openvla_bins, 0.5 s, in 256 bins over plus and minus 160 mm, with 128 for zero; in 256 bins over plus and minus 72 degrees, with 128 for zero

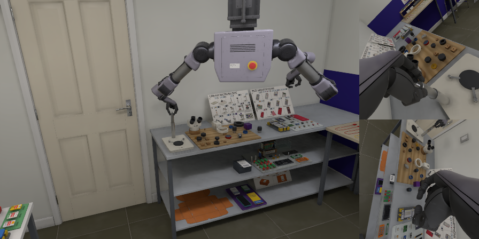R 798 -227 1834, 36 75 55, -91 15 40, 4, tips 15 33 108, 22 60 109, 5 44 74, -11 40 66, -27 38 59. L -58 -47 2069, 5 94 33, -99 9 -11, 15, tips 16 -31 124, 22 -59 125, 5 -62 125, -12 -42 56, -28 -39 51. Base. Camera 1639, -5 -94 -33

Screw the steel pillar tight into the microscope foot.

128 128 128 128 128 128 11 128 128 128 128 128 128 128 128 128 128 128 128 128 128 128 127 127 127 129 148 135 1 127 128 128 128 128 128 128 129 127 128 127 128 128 128 127 128 128 128
